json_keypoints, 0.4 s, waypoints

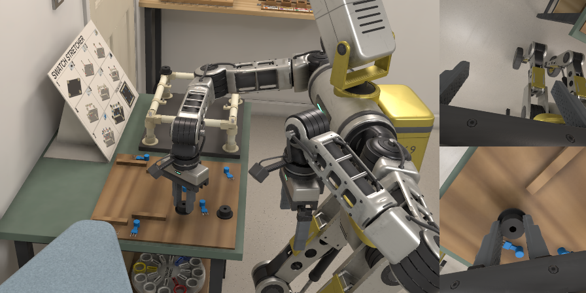R 427 9 51, 0 -1 -100, 73 -68 1, 28. L 239 296 223, 0 0 -100, 0 -100 0, 110. Base. Camera 508 1121 920, -12 -84 -53, -99 11 5
{"right": {"points": [426.4, 9.6, 171.4, 409.1, 25.4, 51.3, 444.3, -7.4, 51.5]}, "left": {"points": [239.0, 296.1, 343.0, 239.1, 230.9, 223.1, 239.0, 360.9, 222.9]}, "base": [0.0, 0.0, 0.000]}

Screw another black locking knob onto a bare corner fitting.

{"right": {"points": [450.3, -90.8, 206.9, 439.7, -89.4, 86.9, 459.5, -92.4, 86.8]}, "left": {"points": [239.1, 295.6, 343.2, 239.1, 230.5, 223.3, 239.0, 360.5, 223.1]}}
